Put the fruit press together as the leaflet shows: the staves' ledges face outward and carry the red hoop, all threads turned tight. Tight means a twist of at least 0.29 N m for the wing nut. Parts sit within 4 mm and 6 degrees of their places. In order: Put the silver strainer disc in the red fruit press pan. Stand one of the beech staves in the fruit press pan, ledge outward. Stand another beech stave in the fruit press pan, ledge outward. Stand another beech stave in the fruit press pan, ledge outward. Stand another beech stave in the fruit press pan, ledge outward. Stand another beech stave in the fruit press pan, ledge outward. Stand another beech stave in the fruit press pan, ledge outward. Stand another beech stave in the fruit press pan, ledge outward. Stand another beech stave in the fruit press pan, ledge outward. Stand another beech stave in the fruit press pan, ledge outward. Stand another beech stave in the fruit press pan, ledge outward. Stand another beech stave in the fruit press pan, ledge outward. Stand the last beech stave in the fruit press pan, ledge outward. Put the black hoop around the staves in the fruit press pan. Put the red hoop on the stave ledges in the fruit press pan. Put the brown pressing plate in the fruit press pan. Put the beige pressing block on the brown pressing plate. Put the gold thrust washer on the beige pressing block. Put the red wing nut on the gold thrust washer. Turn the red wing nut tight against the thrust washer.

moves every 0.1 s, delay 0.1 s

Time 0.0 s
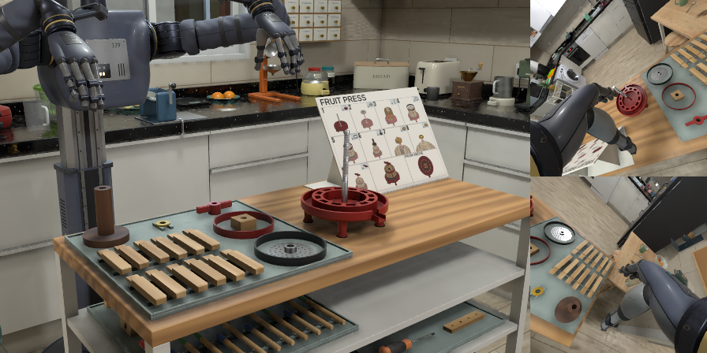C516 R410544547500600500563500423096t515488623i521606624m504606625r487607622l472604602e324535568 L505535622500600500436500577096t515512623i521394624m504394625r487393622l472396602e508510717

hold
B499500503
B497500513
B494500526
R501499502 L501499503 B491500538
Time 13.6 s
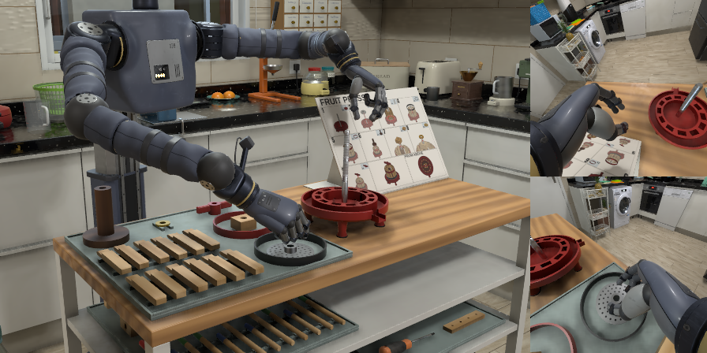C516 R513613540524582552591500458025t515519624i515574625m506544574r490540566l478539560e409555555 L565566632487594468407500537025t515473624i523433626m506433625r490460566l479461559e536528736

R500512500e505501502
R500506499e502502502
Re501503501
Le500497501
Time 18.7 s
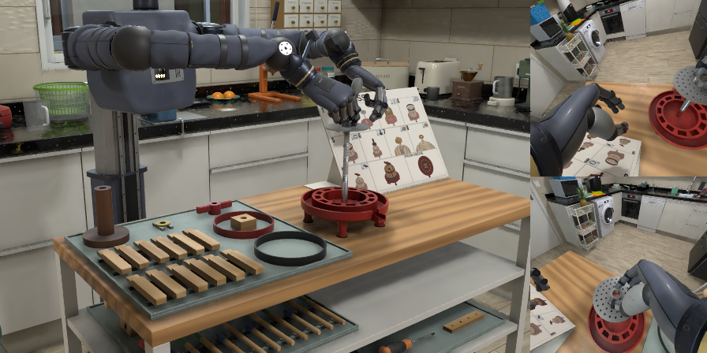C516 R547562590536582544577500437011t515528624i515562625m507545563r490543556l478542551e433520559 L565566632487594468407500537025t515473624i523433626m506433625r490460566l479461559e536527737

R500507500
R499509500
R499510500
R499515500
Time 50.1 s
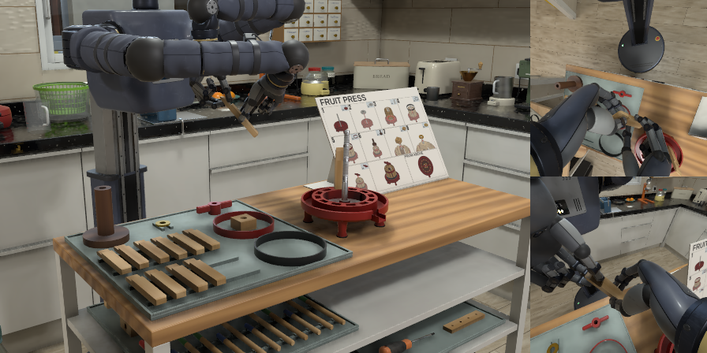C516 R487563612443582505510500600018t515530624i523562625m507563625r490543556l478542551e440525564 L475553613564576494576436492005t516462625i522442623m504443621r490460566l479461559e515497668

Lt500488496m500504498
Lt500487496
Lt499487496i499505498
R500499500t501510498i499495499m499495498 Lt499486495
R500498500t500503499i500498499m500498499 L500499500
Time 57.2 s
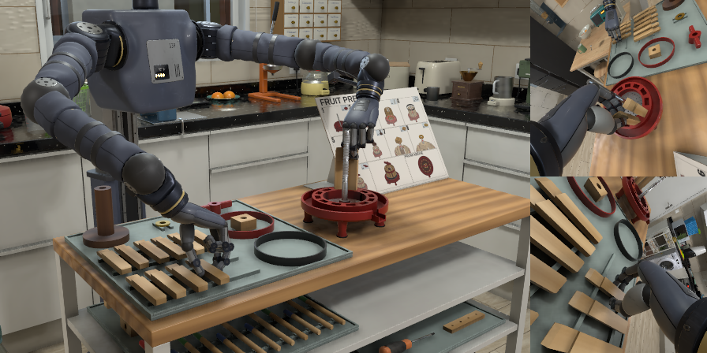C516 R473618510515597479581500559021t515529624i523564625m507564625r490540566l478539560e390545549 L554585605502600505545495589007t515463625i522441623m504442621r490460566l479461559e534532693

Rt500503499i500499499m500499499 Lt500511500i501492501m501492502
Rt501509497i499497498m499496498r500500498l501500498 Li501493502m502493503
Rt502516496i499496498m499493498r500500497 Li502496502m502497503
Ri499494498l501501497 Li501500501
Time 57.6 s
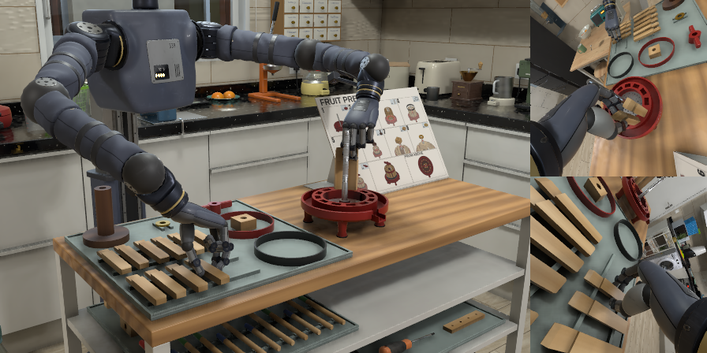C516 R473618510515597479581500559019t515529624i524562625m507563625r490540566l479539559e390545549 L554585605502600505545494589023t515471624i522433624m504434623r490460566l479461559e534532693

R500499501m500494498r500500497 L500499500m501500501
R500495501t501513496i499493498r500500497l501500497 L500496500
R500489500l500500498 L500491500
R501478502502501501500r500500497l500500498 L499481500
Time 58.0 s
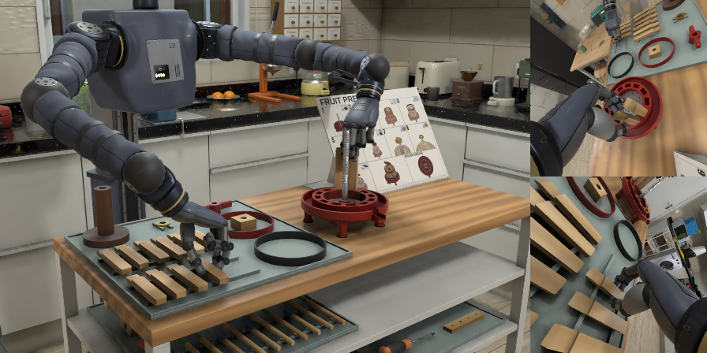C516 R473617510515597479581500558018t515530624i523563625m506563625r490540562l479540556e389545549 L554585604502600505545495589026t515474624i523433625m506433625r490460566l479461559e534532693

R504468507506503502500l500500498e498483496 L499471501
R509460514513507503500e502480496 L500460500
R513456521519510505500t500512496r500501497l500501498e503489499 L498453499e500474499
R516455525523511507500e512484498 L490454494498498503500e501477501
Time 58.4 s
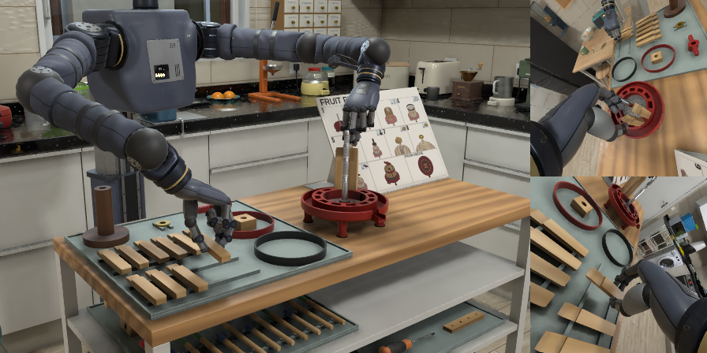C516 R475604514512599488584496554018t515530624i523563625m506563625r490540559l479540553e388539547 L554573604502600505545495589026t515474624i523433625m506433625r490460566l479461559e534526694

R518456529525512507500 L480460489496496506500e500485502
R521461533525513507500 L468470483495494509500e500493503
R523470539525513508500m500493497r499501499l500501499 L459478479493492511500e501500504
R524473542526513507500 L455481476492492512500e501502503
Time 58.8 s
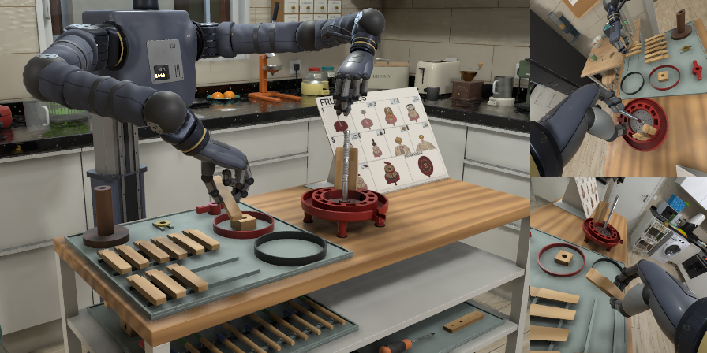C516 R482586528503597522593489535018t515530624i523562625m506563625r490541557l478541552e394533547 L545556600494600500540503592026t515474624i523433625m506433625r490460566l479461559e534519694

R525475544526514507500 L454482475492492513500e500502503
R525477544525514507500t501513497r500502499 L453483475491491513500
R524478544525513507500 L454484476492491513500
R523479543525512506500 L456484477492492512500
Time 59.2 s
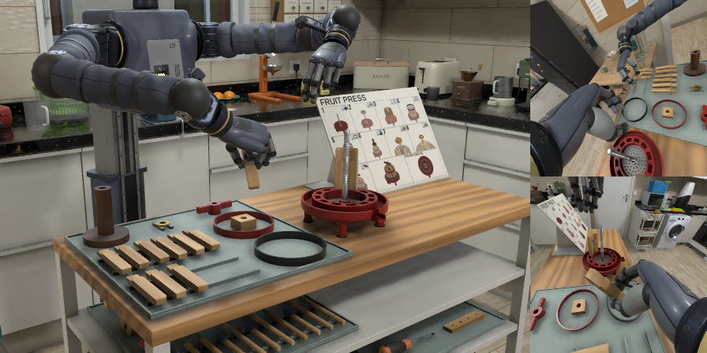C516 R493574548501582557599491511018t515530624i523562625m507562625r490542556l478542551e397532547 L524548588477596486526520595026t515474624i523433625m506433625r490460566l479461559e534520694

R521481539522512506500 L460488478492492511500e498498494
R515486528516509505500e501500500 L470497482494494508500e499500494
R508491517510505502500e501498500 L481506486497497505500
R504496507505503500500e501501500 L491514490498499502500
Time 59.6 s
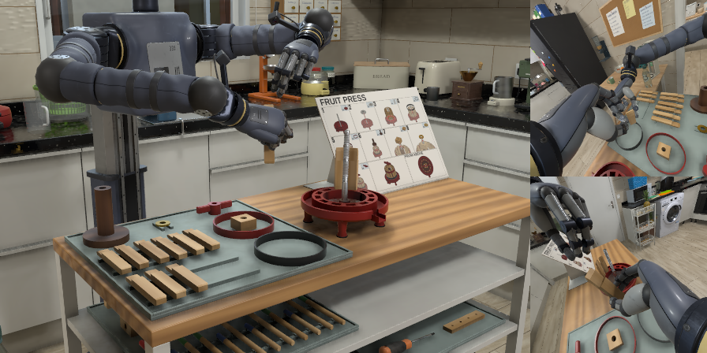C516 R502565565506561579600499493018t515530624i523562625m507562625r490543556l478542551e399533547 L507543579464590473511532594026t515474624i523433625m506433625r490460566l479461559e534520692

R501501502e500504500 L498520492
R500499500500500500500 L501516494
L500512496
hold
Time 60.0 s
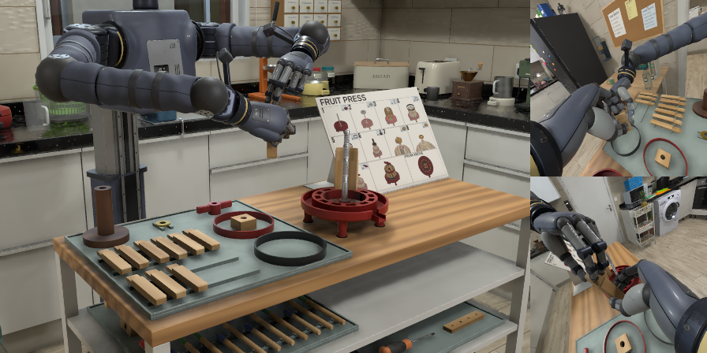C516 R504564567508557582600500490018t515530624i523562625m507562625r490543556l478542551e399533547 L504549575463588472510534594026t515474624i523433625m506433625r490460566l479461559e533524689

hold
R500500500 L500500501
hold
Lt501494500i498503500m498503500
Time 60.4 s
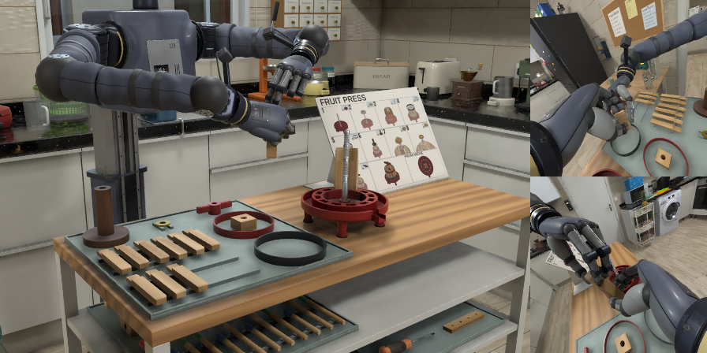C516 R503564567508557582600500490018t515530624i523562625m507562625r490543556l478542551e399533547 L504551574463588472510534593026t515474624i523433625m506433625r490460566l479461559e532525689

Lt500494501i499506499m499506498
Lt500494500i499506498m499506497
Lt500493499i500506498m499506497
Lt501491499i499506498m499506497
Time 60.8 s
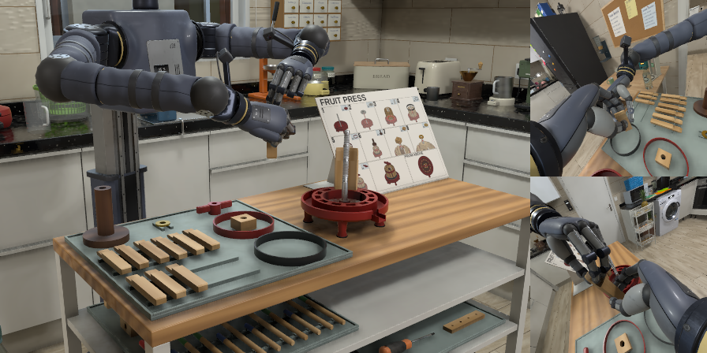C516 R504564567508557582600500490018t515530624i523562625m507562625r490543556l478542551e399533547 L504551574463588472510534594015t515468625i522439624m505439623r490460566l479461559e533525689

hold
Lt501493499i499505498m500505498
Rt502513496i500495499 Lt501491498i500505498m501505498
Lt501489497
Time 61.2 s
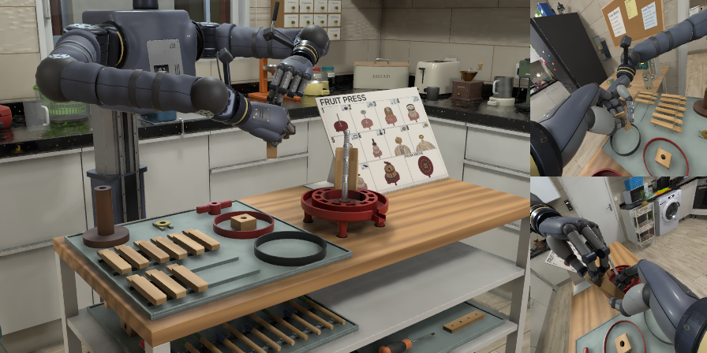C516 R504564567508557582600500490018t515530624i523562625m507562625r490543556l478542551e399533547 L504551574463588472510534594005t516463624i521443623m504443621r490460566l479461559e533525689

Lt501488496i500505498
Lt500488496
Lt500487496
Lt499487496
Rt501510498i499496499m499495498
R500499500t500503499i500499499m500498499 L500499500
R500498500t500499500i500501500m500501500 L500498500
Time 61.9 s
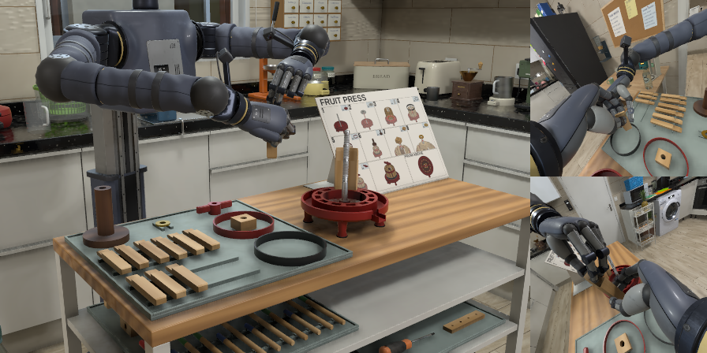C516 R504564567508557582600500491018t515530624i524562625m507563625r490543556l478542551e399533547 L504551574463588472510534594004t515461625i522443623m505443621r490460566l479461559e533525689

R500497500t500498500i500502500m500502500 L500497500
R500497500t500497500i500503500m500503500 L500497500
R499497499t500496500i500504500m500504500
R499497496i500504500m500504500
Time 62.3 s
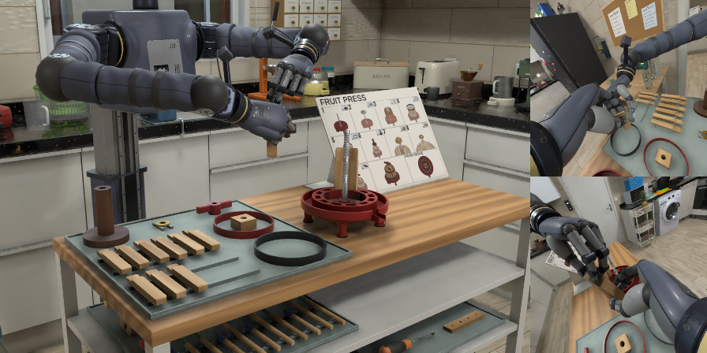C516 R504563566508557582600500491022t515528624i524564625m507565625r490543556l478542551e399533547 L504550574463588472510534594003t515461625i522442623m505443621r490460566l479461559e532525689

R498494489i500503500r500499502l500500503 L501500501500499501500
R497492481498499499500i500502500r500498506l500499504 L503500503500496501500
R491497473492496498500r500498504l501498506 L512500510501489502500
R485505468486493497500r500498506l501499503 L521498518502482503500
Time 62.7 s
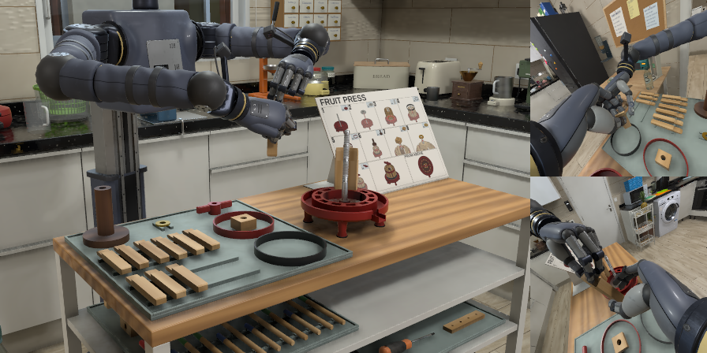C516 R503561562508558581600499491029t515525624i524569625m507569625r490542558l478541553e399532547 L505550575463588471507534594003t515461625i522442623m505443621r490460566l479461559e533524690

R479514465481490495500r500499505 L527497524503477505500e507467532
R475520465478488494500l500500502 L530497527503473506500e504463533
R473523463476488493500 L531497527503471506500e503478531
R472524462475487493500r500500501 L532498527504471506500e503493528
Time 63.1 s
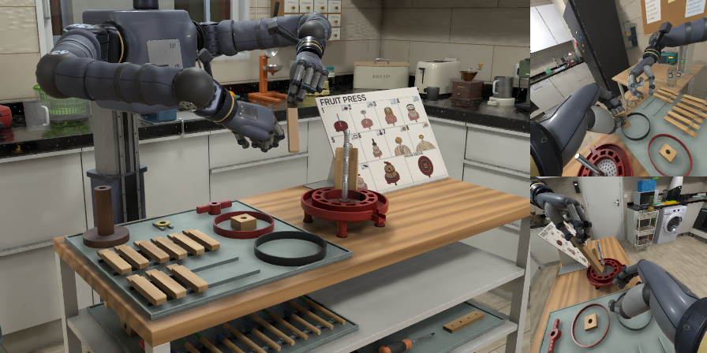C516 R494567546502577564599492506030t515524624i524569625m507569625r490540565l478540557e398532547 L517549584468587463474530592003t515461625i522443623m505443621r490460566l479461559e536512703

R472525461474486493500r500500501 L534498527504470506500
R471526461474486493500l500499501 L535497528504469506500
R471527461474487493500e483500499 L535497527504468506500
R470527461473487493500 L533497524504468506500
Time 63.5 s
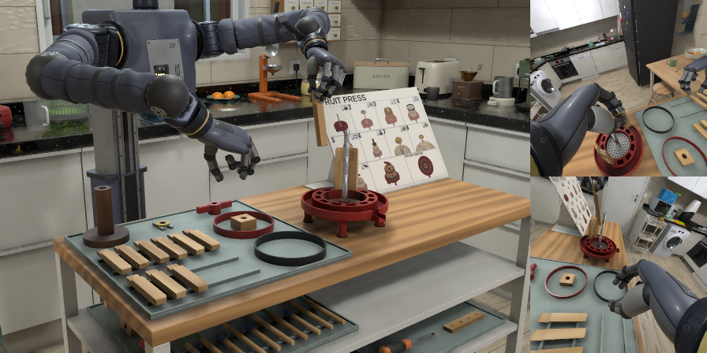C516 R481579528502595530595488530030t515524624i524569625m507569625r490540566l478540558e393532547 L532548595479587455434521572003t515461625i522443623m505443621r490460566l479461559e537510715

R470526462474486493500l501500501 L529497517504468506500e498491496
R470528463475486493500 L526498509503468507500e498491486
R476529468479489494500 L525499502503468507500e497491476
R483529477485493496500 L524499500504468506500e495490469
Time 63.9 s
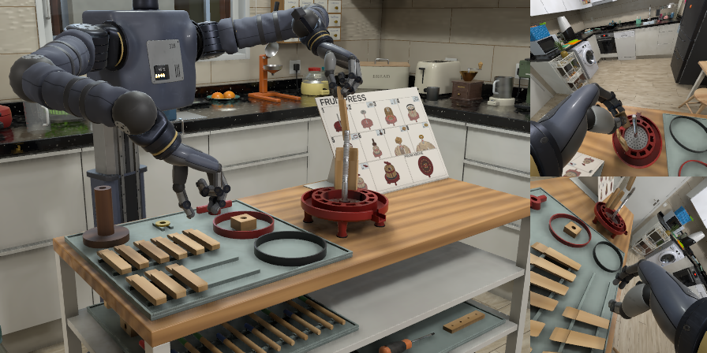C516 R468591510510599493585495552030t515524624i524569625m507569625r490540566l479539560e385534547 L545547603493588452406511534003t515461625i522443623m505443621r490460566l479461559e536507715

R491529488491496498500 L523499499504468506500e494492467
R497528495 L522499499504468507500e492494464
R500524500 L522499499504468507500e490495462
R501519501 L522499499504469506500e488496460
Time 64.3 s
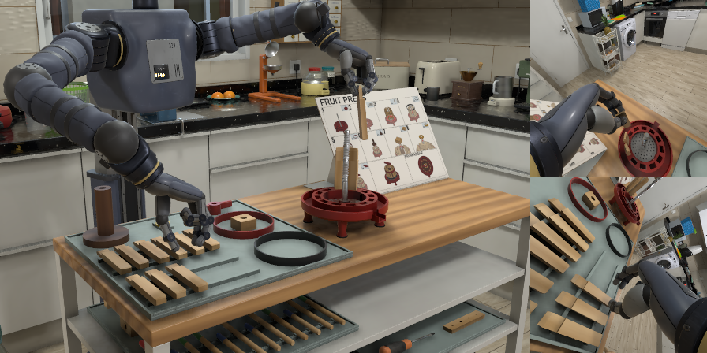C516 R464603502515597479581500558030t515524624i524569625m507569625r490540566l479539560e383539548 L556546603506590456401501487003t515461625i522443623m505443621r490460566l479461559e534504702

R500510500 L519505498503473505500
R500504500 L514514498502478504500
L507527499502485503500
L501539498501493501500
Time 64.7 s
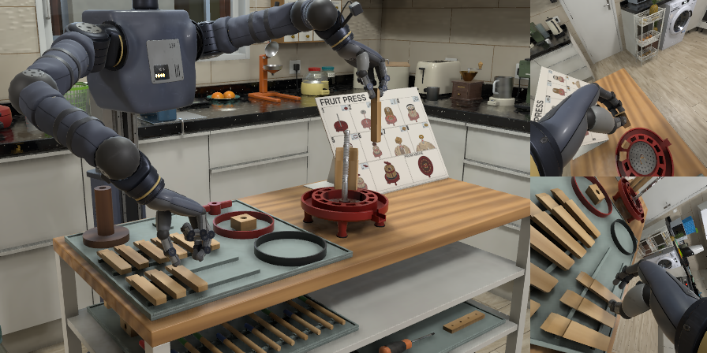C516 R464609502515597479581500558030t515524624i524569625m507569625r490540566l479539560e385541548 L565549603515592465415494448003t515461625i522443623m505443621r490460566l479461559e529505687

L497544497500498500500
L494543496e500518493
L492536495
L490528494
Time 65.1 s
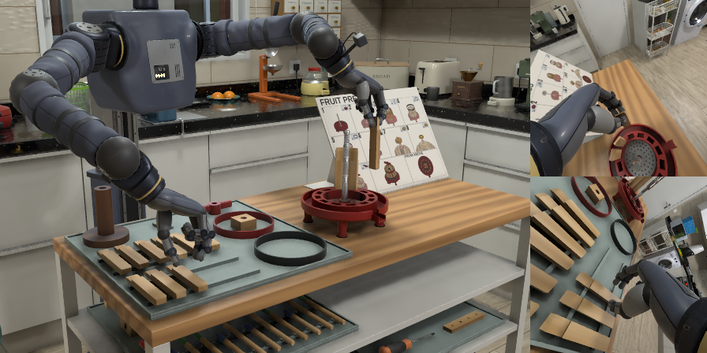C516 R464609503515597479581500558030t515524624i524569625m507569625r490540566l479539560e385541548 L565567601516593467418494443003t515461625i522443623m505443621r490460566l479461559e529513683

L491518494
L493511495
L497505498
hold
